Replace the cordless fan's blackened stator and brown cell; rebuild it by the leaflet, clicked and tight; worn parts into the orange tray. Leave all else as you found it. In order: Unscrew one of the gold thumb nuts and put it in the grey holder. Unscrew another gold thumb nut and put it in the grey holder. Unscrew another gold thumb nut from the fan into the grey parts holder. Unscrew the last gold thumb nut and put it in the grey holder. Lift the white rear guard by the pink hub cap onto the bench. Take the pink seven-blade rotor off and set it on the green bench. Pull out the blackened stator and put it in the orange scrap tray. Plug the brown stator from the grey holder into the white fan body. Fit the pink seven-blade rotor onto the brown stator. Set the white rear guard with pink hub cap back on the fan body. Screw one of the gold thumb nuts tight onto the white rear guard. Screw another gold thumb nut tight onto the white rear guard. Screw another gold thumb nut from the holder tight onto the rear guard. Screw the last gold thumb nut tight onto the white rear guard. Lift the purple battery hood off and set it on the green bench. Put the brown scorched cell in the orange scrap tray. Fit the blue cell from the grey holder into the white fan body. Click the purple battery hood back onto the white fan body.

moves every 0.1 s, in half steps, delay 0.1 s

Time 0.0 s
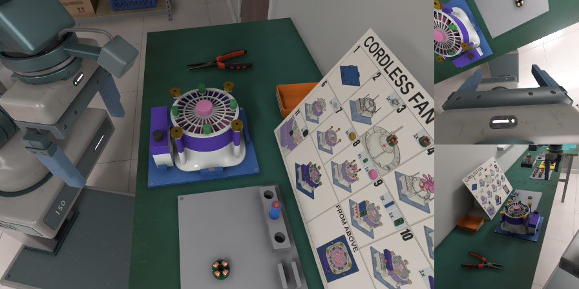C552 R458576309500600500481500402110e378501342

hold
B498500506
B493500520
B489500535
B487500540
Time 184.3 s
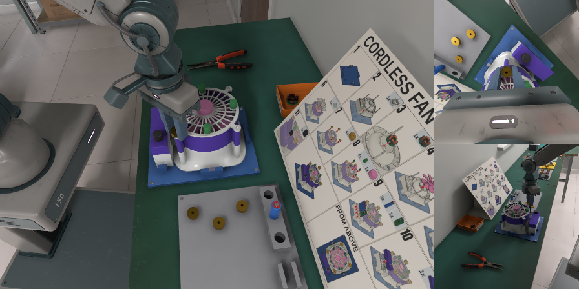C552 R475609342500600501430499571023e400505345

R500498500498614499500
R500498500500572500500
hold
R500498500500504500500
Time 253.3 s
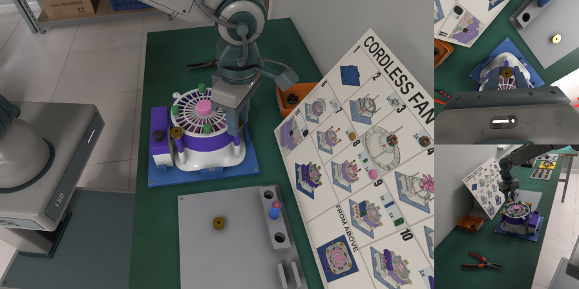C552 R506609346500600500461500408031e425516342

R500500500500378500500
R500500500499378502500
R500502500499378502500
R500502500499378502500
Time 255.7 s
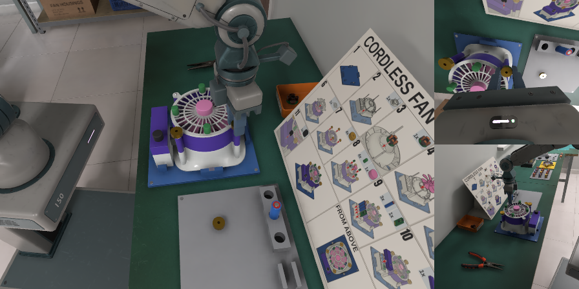C552 R505610346499600500524501403023e425516338

R505496498499622497500
R505494498499622497500
R505494498499622497500
R503494497499622497500
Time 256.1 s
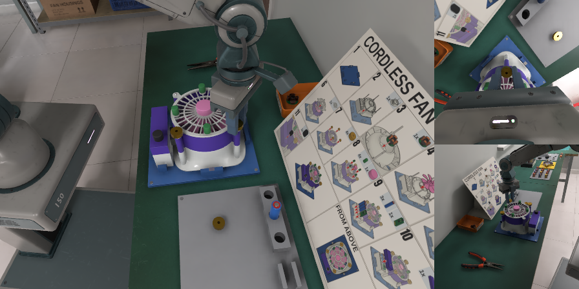C552 R506610346499600501440500420022e425516344

R503494497497622497500
R503494497497622497500
R503494497499622497500
R503494497499622497500e498498516
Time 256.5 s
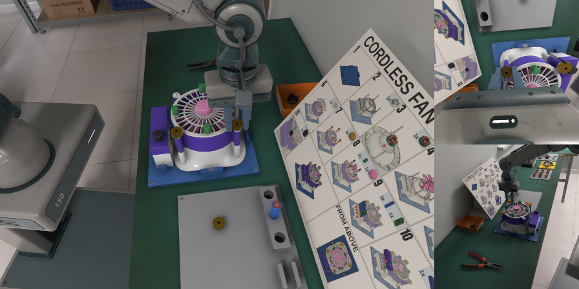C552 R506610346499600500400499497022e425516349

R501492496499622497500
R501492496499622497500
R501492496499622497500
R501492496499614497500
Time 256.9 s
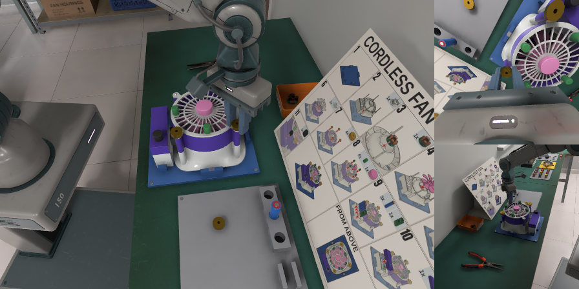C552 R506610346499600501435499576022e425516353

R501492496499572497500
R501492498498528499500
hold
hold
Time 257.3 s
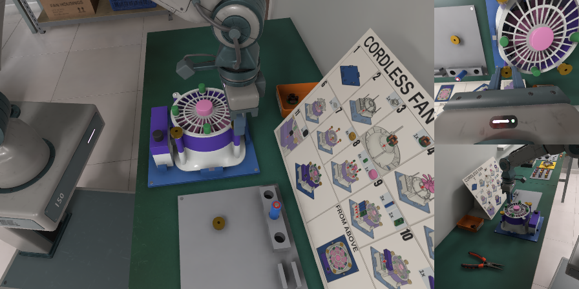C552 R506611346499600501484499599022e426517357

R501492498498450499510
R501492498498400499509
R499500497500378500500
R498504499499378502500
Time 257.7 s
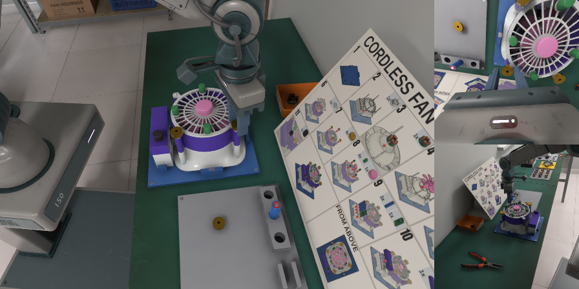C552 R506609346500600500452500588031e425516355

R498502499499378502500
R500500500499378502500
R500500500499378502500
R500500500500378500500
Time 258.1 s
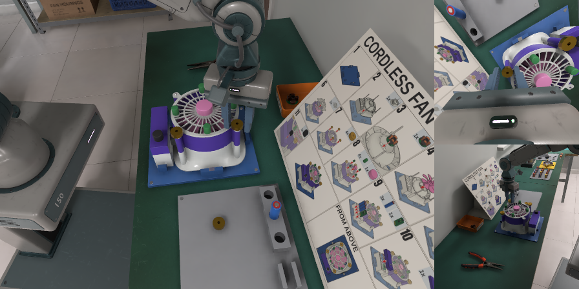C552 R506610346500600500401500517031e425516349

R498500499500378500500
R498502499499380502500
R500502500499380502500
R500502500499378502500
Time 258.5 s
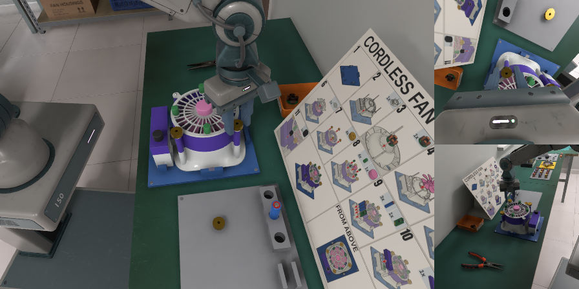C552 R506610346500600500425500434031e425516345

R501500498499378502500
R500500500499378502500
R500500500499378502500
R498500499499378502500e501506466
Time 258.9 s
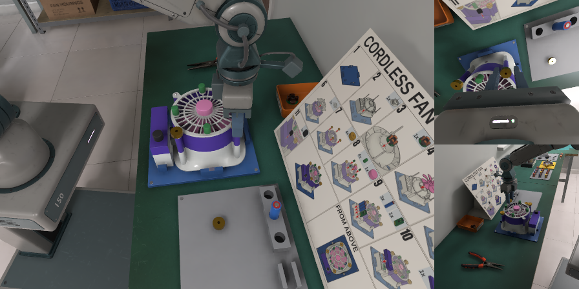C552 R506610346500600500505500400031e425516340

R500500500501378503500
R501500498501380503500
R500502500500378500500
R499502502500378500500
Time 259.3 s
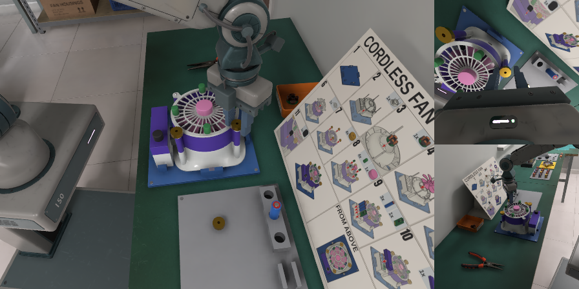C552 R506609346500600500581500441031e426517333

R500500500499378502500
R500500500499380502500
R500502500501380503500
R500502500501380503500
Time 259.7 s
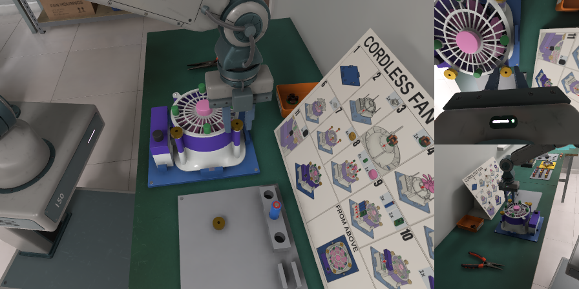C552 R506609346500600500597500526031e426519327

R500502500500390500500
R498500499500410500500
R500500500500446500500
R502500501500488500469
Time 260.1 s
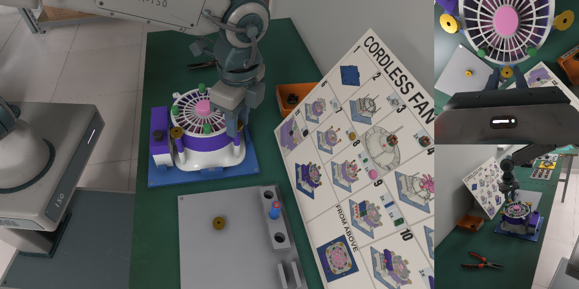C552 R506610346500600500550500587031e427521321

R500500500500546500500
R500498500501596498500
R499498497501618498500
R500498500498622499500
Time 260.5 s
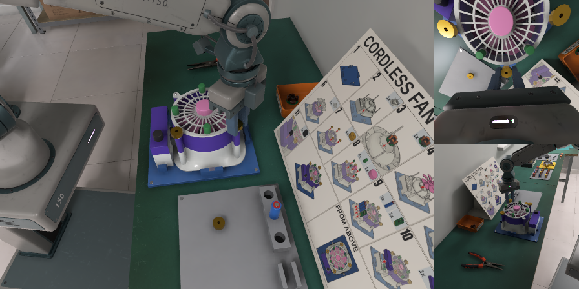C552 R506610346500600500570500571022e427520323

R500496500498622499500
R499496502501624498500
R501498504501624496500
R503498503499622496500
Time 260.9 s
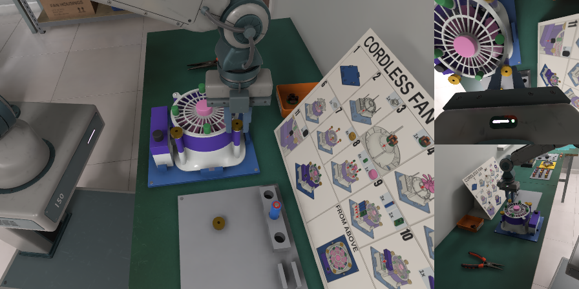C552 R506610345499600500599501490022e426518330

R505498504499622496500
R508498503499624496500
R508498503499624496500
R510498501498622495500
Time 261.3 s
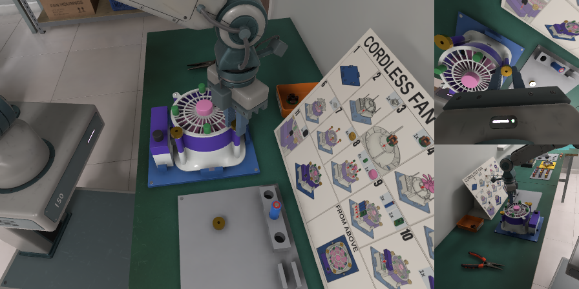C552 R505610346498600501554501416022e425517336

R511496500498622495500
R511496498498622495500
R511496498498622495500
R510496495498622495500
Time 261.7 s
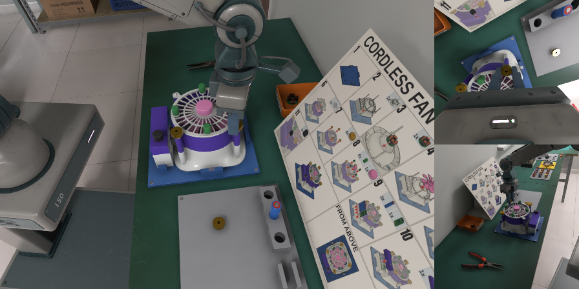C552 R505610347498600501469500405022e425516342

R509496493497622497500
R510496491497622497500e500500517
R508496490497624497500
R506494489497624497500
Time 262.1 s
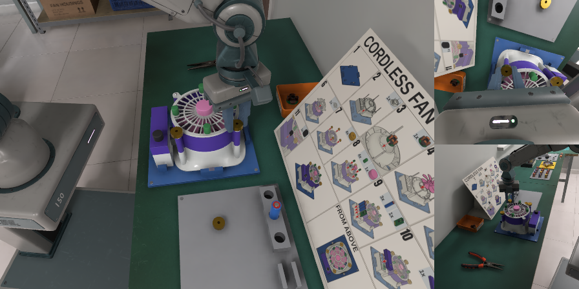C552 R505610347499600501407499465022e425516347

R504494489497622497500
R502494488497622497500
R500494489498622499500
R499494491498620499500
